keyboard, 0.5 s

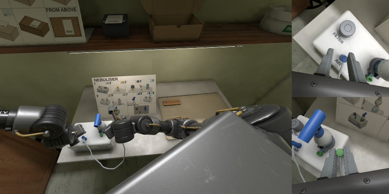R -181 560 277, -46 74 49, 72 0 69, 15. L -361 582 223, -28 90 34, 77 0 63, 30. Base. Head -31 50. Camera 751, 0 77 64, 100 0 0

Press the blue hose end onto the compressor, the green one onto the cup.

R> a56 f20 s22 e4 x6 L> a54 r14 s20 q5 j1
